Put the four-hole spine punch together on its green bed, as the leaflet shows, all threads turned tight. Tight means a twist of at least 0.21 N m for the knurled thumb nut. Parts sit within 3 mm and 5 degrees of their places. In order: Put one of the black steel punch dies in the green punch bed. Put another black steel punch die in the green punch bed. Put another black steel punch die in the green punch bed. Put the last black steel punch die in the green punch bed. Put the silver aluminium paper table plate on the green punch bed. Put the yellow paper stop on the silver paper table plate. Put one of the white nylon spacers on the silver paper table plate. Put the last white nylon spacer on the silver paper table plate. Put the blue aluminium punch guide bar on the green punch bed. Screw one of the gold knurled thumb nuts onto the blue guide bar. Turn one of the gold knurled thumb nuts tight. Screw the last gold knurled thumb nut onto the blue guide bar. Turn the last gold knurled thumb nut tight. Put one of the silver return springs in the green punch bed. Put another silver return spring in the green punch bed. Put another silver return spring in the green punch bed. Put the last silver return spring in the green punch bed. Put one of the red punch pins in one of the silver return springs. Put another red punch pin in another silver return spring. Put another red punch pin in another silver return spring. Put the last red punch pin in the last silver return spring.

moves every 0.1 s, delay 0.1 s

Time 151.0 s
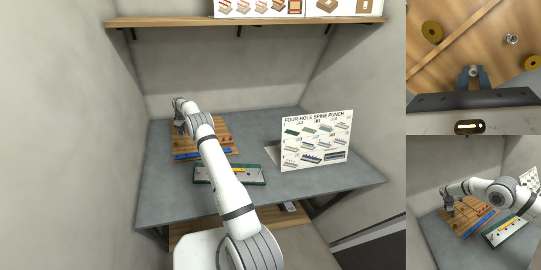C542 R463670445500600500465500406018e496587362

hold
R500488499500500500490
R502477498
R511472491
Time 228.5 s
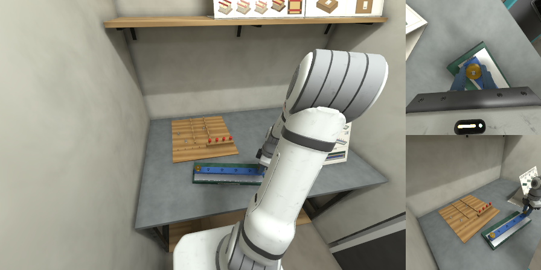C542 R572657361500600501431500427029e547525308

R500500500499556500500
R500500500499556501500
R500500500500556501500
R500500500500557501500
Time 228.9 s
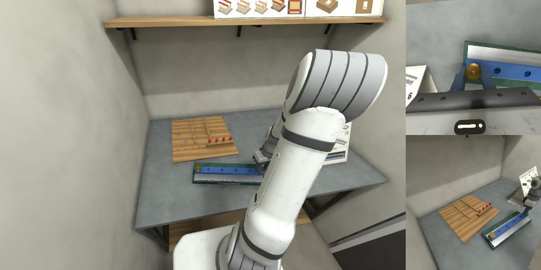C542 R572657361500600501400500502029e547525308

R500500500499557501500
R500500500499556501500
R500500500500556501500
R500500500500557500500
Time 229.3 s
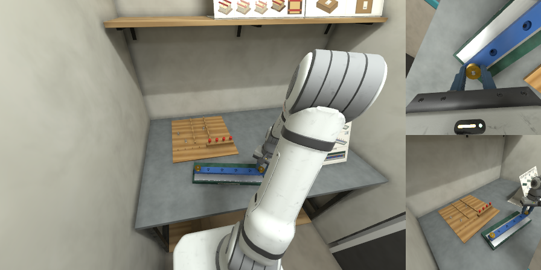C542 R572657361500600500435499576029e547526308

R500500500500557500500
R500500500500556500500
R500500500500556500500
R500500500499556500500
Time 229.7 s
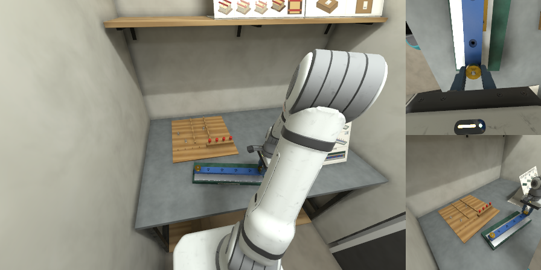C542 R572657361500600501515499599029e547525308

R500500500499556501500
R500500500500556501500
R500500500500557500500
R500500500499557500500
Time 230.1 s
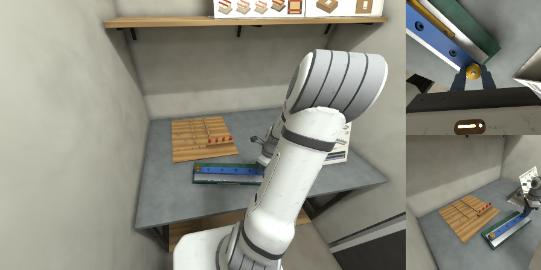C542 R572657361500600501584500555029e547525308

R500500500499556500500
R500500500499556501500
R500500500500544501500
R500500500500521500500
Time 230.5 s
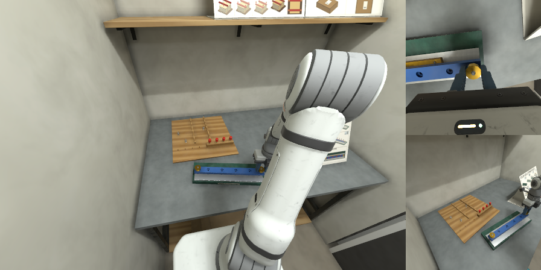C542 R572657361500600501598501481029e547526308

hold
R500500500500501500500
hold
hold
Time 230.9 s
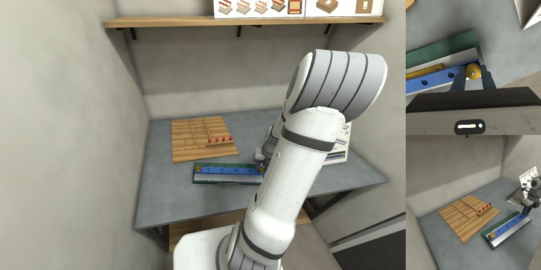C542 R572657361500600501597500476029e547526308

R500500500500500500512
hold
hold
hold
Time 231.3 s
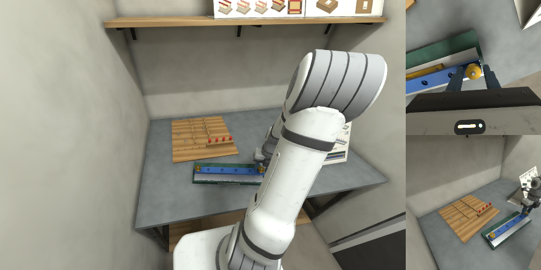C542 R572657361500600501597500475041e547526308

R500499500500487500500
R500499500500465500500
R500500500500449500500
R500500500500444500500
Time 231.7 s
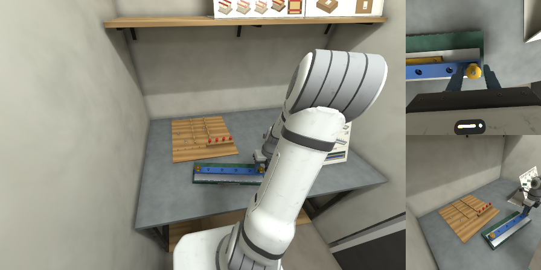C542 R572657361500600500598500520041e547526308

R500500500501444500500
R500500500501444500500
R500500500500444500500
R500500500500443500500
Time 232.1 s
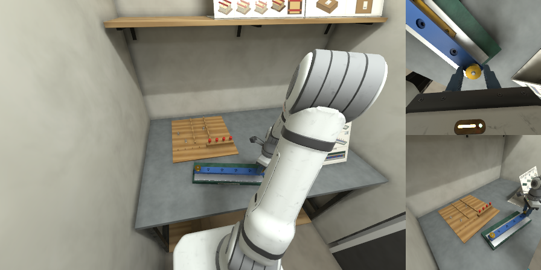C542 R572657361500600501550500586041e547526308

R500500500500443500500
R500500500500444500500
R500500500500444500500
R500500500501444500500
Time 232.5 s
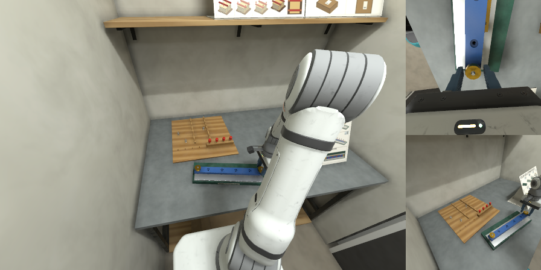C542 R572657361500600500468500595041e547526309

R500499500501444500500
R500499500500444500500
R500500500500444500500
R500500500500443500500
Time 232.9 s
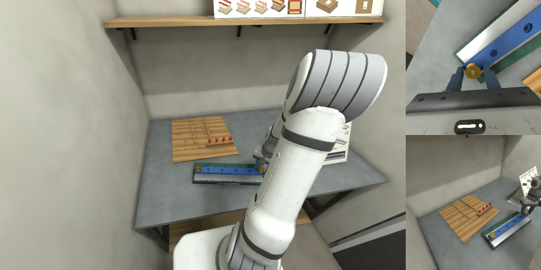C542 R572657361499600501408499539041e547526308

R500500499500443500500
R500500500501444500500
R500500500501444500500
R500500500501444499500
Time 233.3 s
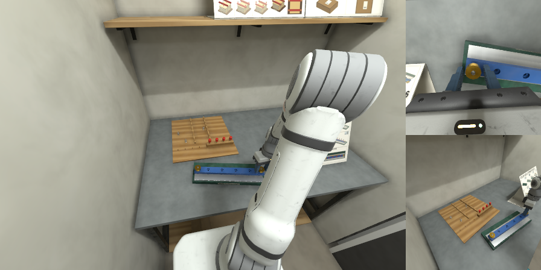C542 R572657361499600501410500457041e548526308

R500500500500444499500
R500500500500444500500
R500500500500444500500
R500499500501443500500
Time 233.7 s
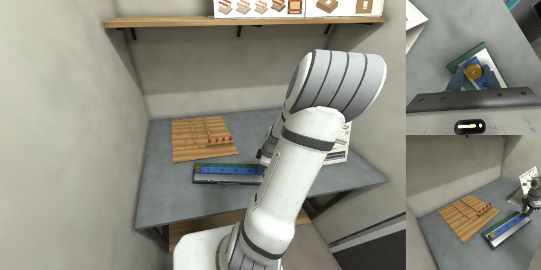C542 R572657361499600500472500404041e547526309

R500499500501443500500
R500500499500444500500
R500500500500457500500
R500500500500479500500
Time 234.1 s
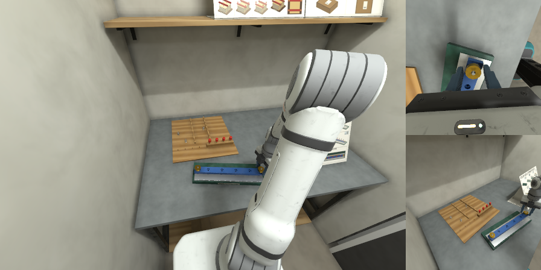C542 R572657361499600500547501412041e547526309

R500500500500494500479
hold
hold
hold
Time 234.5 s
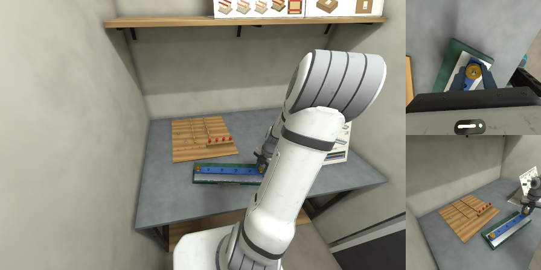C542 R572657361499600500552500415030e547526309

hold
hold
R500500500501513500500
R500500500500536500500
R500500500500551500500
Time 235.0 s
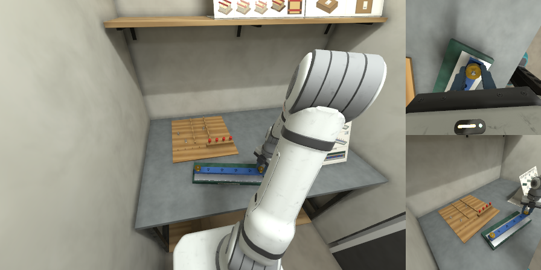C542 R572657361499600500539501408029e548526309

R500500500500556500500
R500500500500556500500
R500500500499556500500
R500500500499556500500
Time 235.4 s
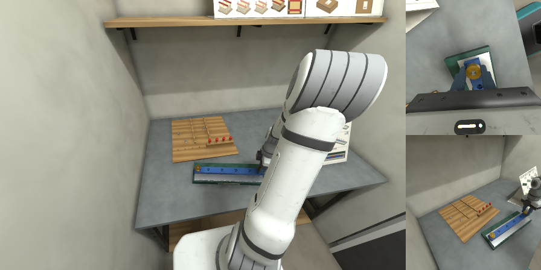C542 R572657361500600501458501409029e547526308

R500500500499556501500
R500500500499557501500
R500500500499557501500
R500500500499556500500
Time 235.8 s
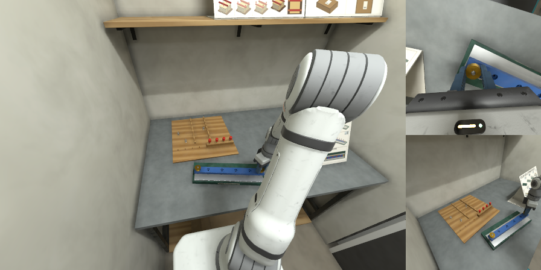C542 R572657361500600501404500471029e547526309

R500500500499556501500
R500500500500557501500
R500500500500557500500
R500500500500556500500
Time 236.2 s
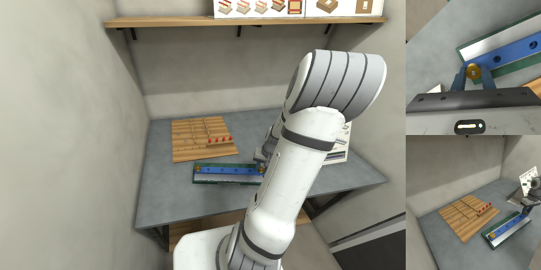C542 R572657361500600501415500553029e547526309

R500500500500556500500
R500500500500556501500
R499500500500557501500
R499500500499557501500
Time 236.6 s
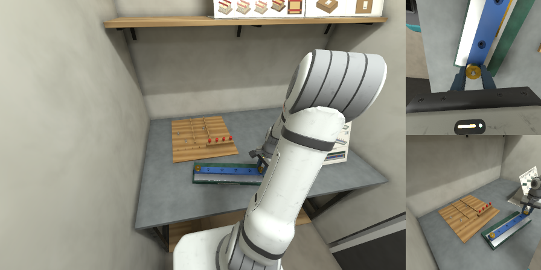C542 R572657361500600501483499599029e547526308

R499500500499556500500
R500500500499556500500
R500500500500556500500
R500500500500557501500
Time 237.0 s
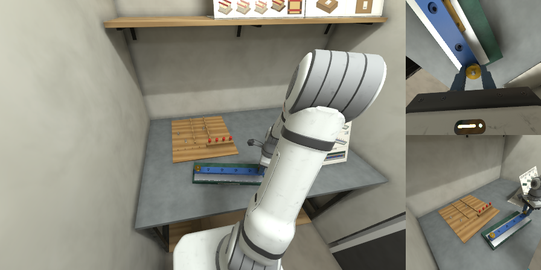C542 R572657361500600501562500578029e548526309

R500500500500557501500
R500500500499556500500
R500500500499556500500
R500500500500544500500
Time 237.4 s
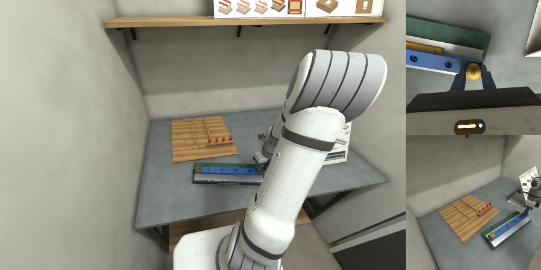C542 R572658361500600500600500505029e547526309

R500500500500521500500
hold
R500500500500501500500
hold
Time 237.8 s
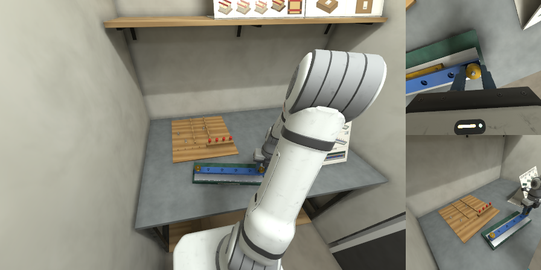C542 R572658361500600501597500476029e547526309

hold
R500500500500500500512
hold
hold
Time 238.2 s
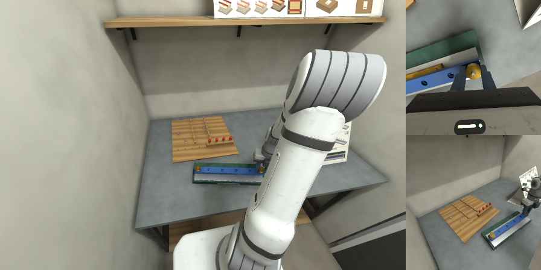C542 R572658361500600501597500475035e547526309

hold
R500500500500487500500
R500500500500465500500
R500499500500449500500
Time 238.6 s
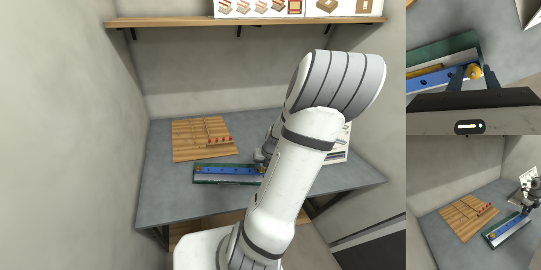C542 R572658361500600501599500490041e548526309

R500499500500444500500
R500500500501444500500
R500500500501444500500
R500500500500444500500
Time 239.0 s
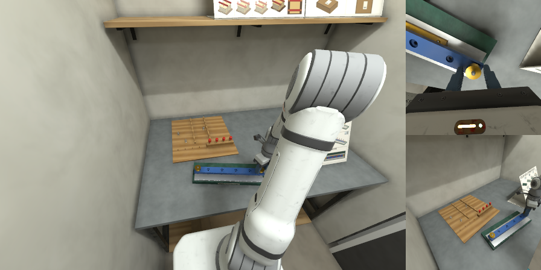C542 R572658361500600501575500566041e547526308

R500500500500443500500
R500500500500443500500
R500500500500444500500
R500500500500444500500
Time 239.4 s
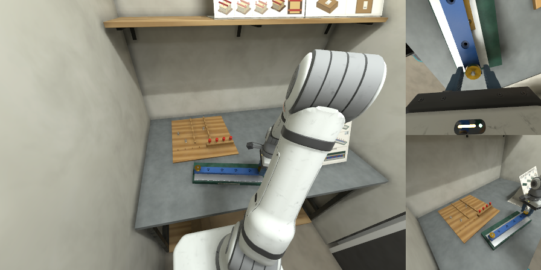C542 R572658361500600501499499600041e547526309

R500500500500444500500
R500499500501444500500
R500499500501444500500
R500500500500444500500
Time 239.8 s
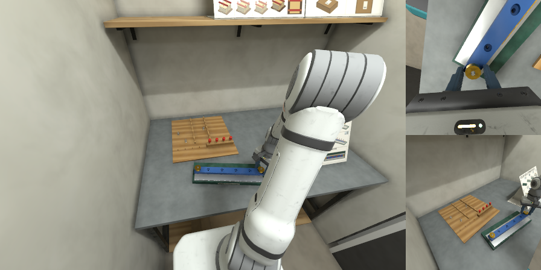C542 R572657361499600501425499566041e548526308

R500500500500443500500
R500500500500443500500
R500500499501444500500
R500500500501444500500
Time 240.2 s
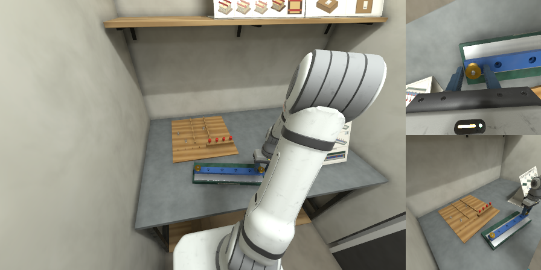C542 R572657361499600500401499487041e548526309

R500500500500444499500
R500500500500444499500
R500500500501444500500
R500500500501444500500
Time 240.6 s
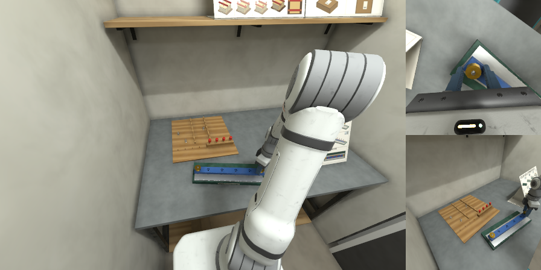C542 R572658361500600500443500418041e548526309

R500499500500443500500
R500499500500443500500
R500500500501444500500
R500500500501457500500
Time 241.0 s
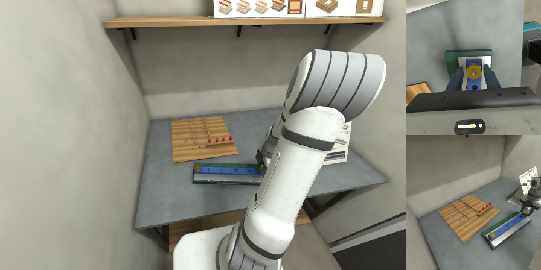C542 R572657361499600500525501403041e548526309

R500500500500479500500
R500500500500494500478
hold
hold
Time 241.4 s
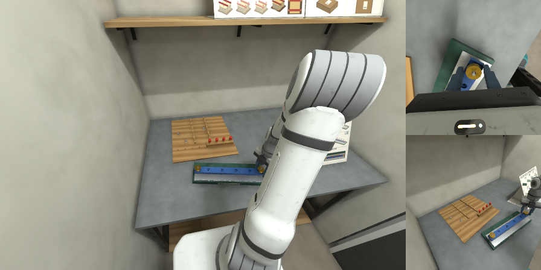C542 R572658361499600501552501415041e548526309

hold
hold
hold
R500500500500513500500
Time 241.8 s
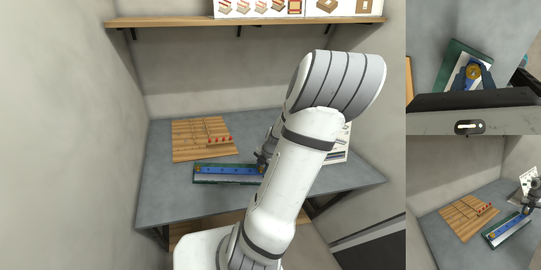C542 R572658361499600500552501414029e548526309

R500500500500535500500
R500500500500549500500
R500500500499554500500
R500500500499555500500
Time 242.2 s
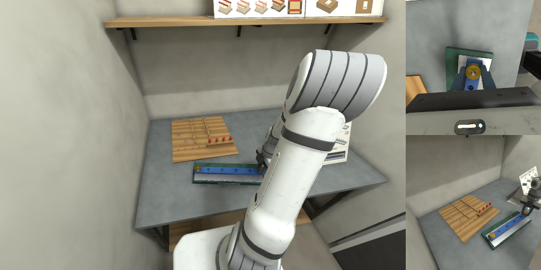C542 R572658361499600501500501400029e548526309

R500500500499555500500
R500500500499555500500
R500500500499555501500
R500500500499554501500
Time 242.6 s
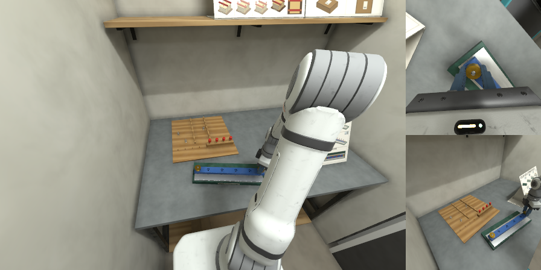C542 R572658361500600501427501432029e547526309

R500500500499554501500
R500500500499555501500
R500500500499555501500
R500500500499555501500
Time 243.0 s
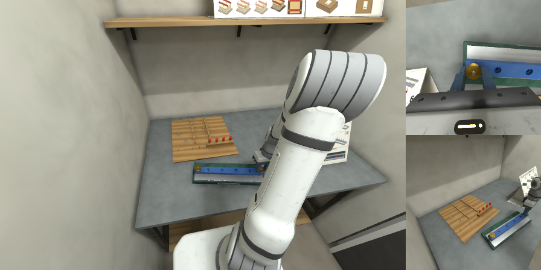C542 R572658361500600501400500507029e548526309

R500500500500555501500
R500500500500555500500
R500500500500555500500
R500500500500555501500
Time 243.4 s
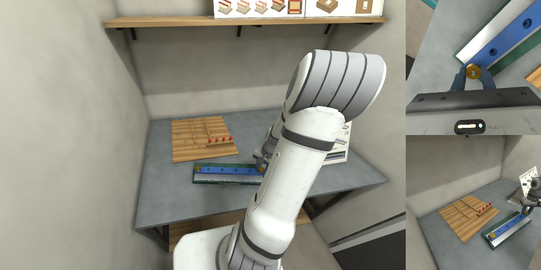C542 R572658361500600501437499578029e547526309

R500500500500555501500
R500500500499555501500
R500500500499555500500
R500500500500543500500
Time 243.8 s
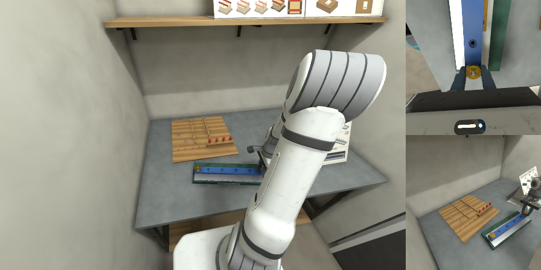C542 R572658361499600500514500599030e548526309

R499500500500522500500
hold
R500500500
hold
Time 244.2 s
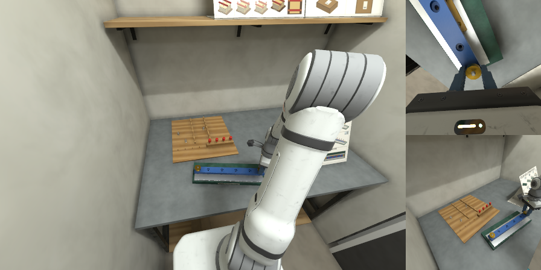C542 R572658361500600501541500591031e548526309

R500500500500513500500
R500500500500535500500
R500500500500539500500
R500500500500521500500
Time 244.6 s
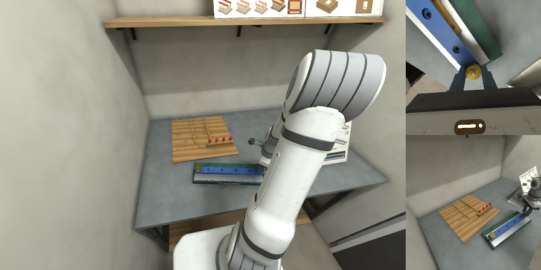C542 R572658361499600500568500574031e548526309

R500500500500506500500
hold
hold
R500500500500515500500
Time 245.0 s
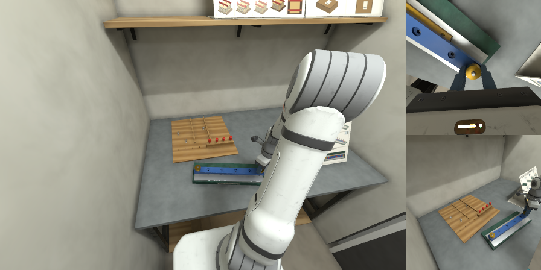C542 R572658361500600501576500565030e548526309

R500500500500528500500
R500500500500521500500
hold
hold
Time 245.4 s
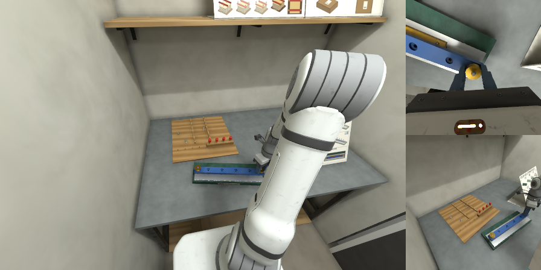C542 R572658361500600501590500543031e548526309

hold
R500500500500501500510
hold
hold
hold
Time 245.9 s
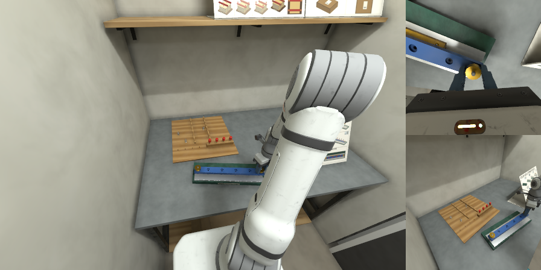C542 R572658361500600501590500543041e548526309

hold
hold
R500494500
R499483500
R493478504500499500500
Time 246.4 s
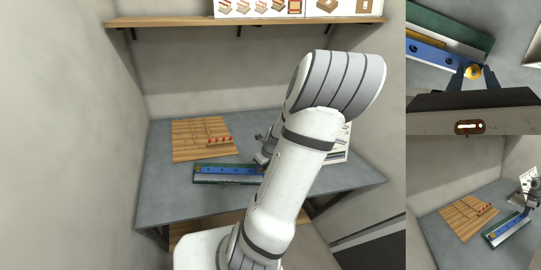C542 R571656361500600501591500542041e546525306

R484482510500496500500
R474490517499487500485
R467497523500474500500
R460501526500466500500
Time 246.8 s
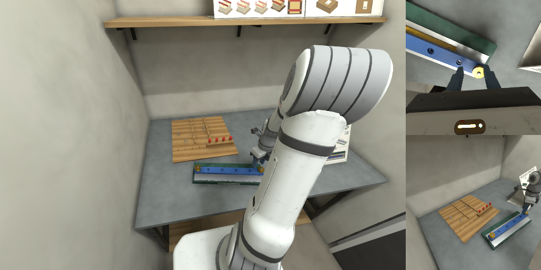C542 R563649366500600500584500555039e541524306

R454504530500464500500
R451505532500465501500
R450505533500466501500
R450505532500466501500
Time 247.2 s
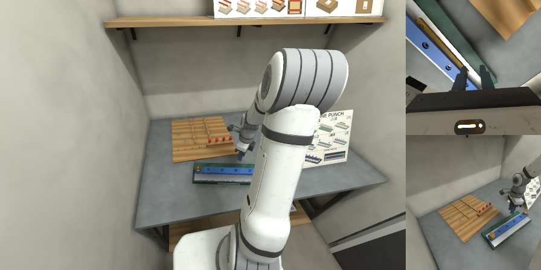C542 R543651379500600500544500590026e535527315

R449505532501466501500
R450505533501466501500
R450505533500466500500
R450505533500466500500
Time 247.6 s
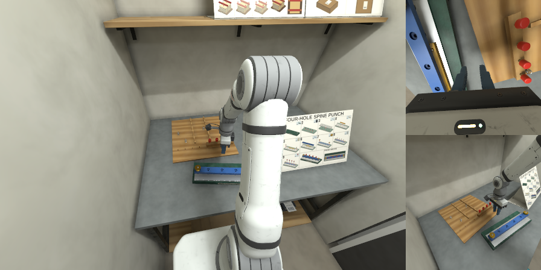C542 R521653393500600500495500600026e525533326

R450505533500466501500
R450505532500466501500
R450505532500466501500
R450505533501466501500
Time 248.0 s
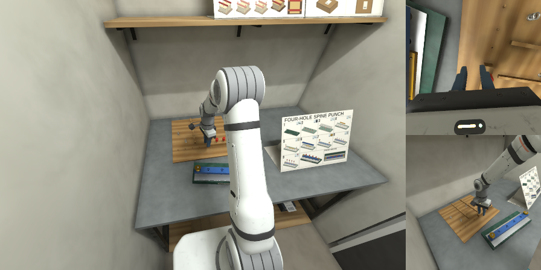C542 R499655407501600499446501584026e515542336

R450505533501466501500
R455505529500466501500
R464505523500467500500
R473506518500475500500
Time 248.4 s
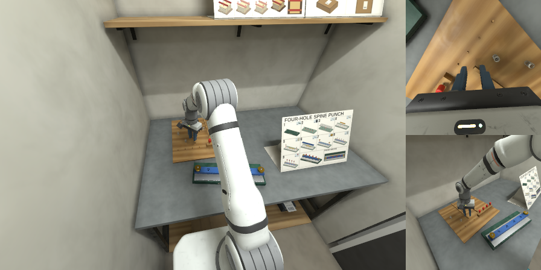C542 R479657420500600499412500547026e505553345

R477509515501488501500
R484510510
R493505504
R499501501
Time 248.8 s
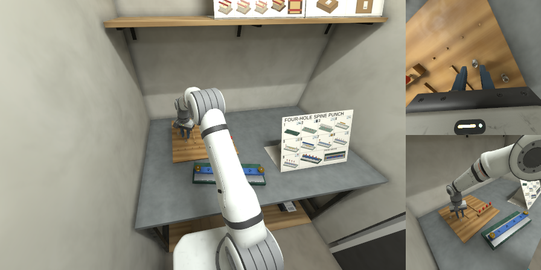C542 R470661425500600500405500531026e501559348

hold
hold
hold
hold
R500505499
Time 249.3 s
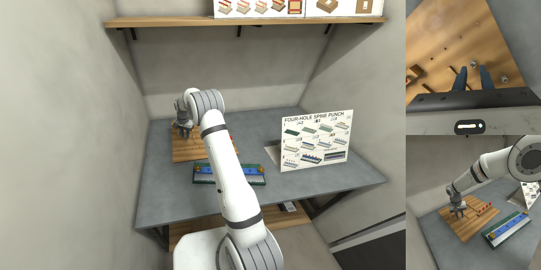C542 R470661425500600500405500531026e501559349

R500511499
R500514498
R500514498
R500512499
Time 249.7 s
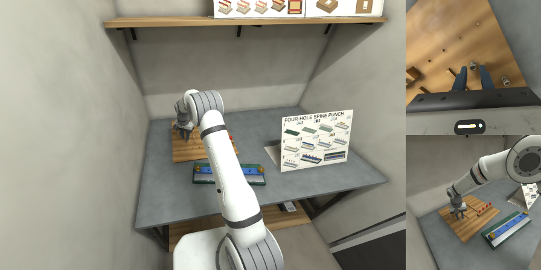C542 R470666425500600500405500531026e500561350

R500509500
R500505500
hold
hold
